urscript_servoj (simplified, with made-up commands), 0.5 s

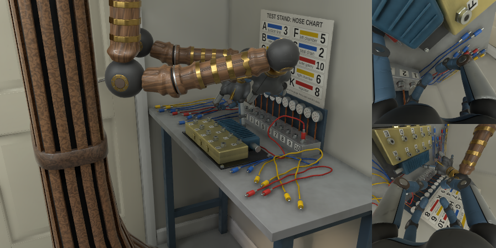R joints 37 -13 -6 117 60 -107 -47, 474 -189 1124, 30 80 -52, 70 19 69, 52, tips 0 -35 179, 36 0 179, 0 36 179, -36 0 179. L joints -10 11 -17 77 -24 -102 28, 557 171 916, -3 52 -85, -100 -6 0, 17, tips 0 18 162, 144 0 159, 0 -19 163, -146 0 157. Torso joints 678. Camera -202 -1204 1485, 35 86 -38, 92 -39 -3
right: servoj([0.6417, -0.2217, -0.1062, 2.0447, 1.0393, -1.8590, -0.8193])
right: rq_move(187)
right: set_thumb([0.000, -0.035, 0.179])
right: set_index([0.036, 0.000, 0.179])
right: set_middle([0.000, 0.036, 0.179])
right: set_ring([-0.036, 0.000, 0.179])
left: servoj([-0.1775, 0.1859, -0.2989, 1.3356, -0.4255, -1.7876, 0.4916])
left: rq_move(232)
left: set_thumb([0.000, 0.018, 0.162])
left: set_index([0.144, 0.000, 0.159])
left: set_middle([0.000, -0.019, 0.163])
left: set_ring([-0.146, 0.000, 0.157])
set_torso([0.678])

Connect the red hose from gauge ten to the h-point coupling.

right: servoj([0.6416, -0.2233, -0.1063, 2.0470, 1.0386, -1.8573, -0.8184])
right: set_ring([-0.035, 0.000, 0.179])
left: servoj([-0.1608, 0.1749, -0.2927, 1.3457, -0.4416, -1.7803, 0.4678])
left: set_index([0.144, 0.001, 0.159])
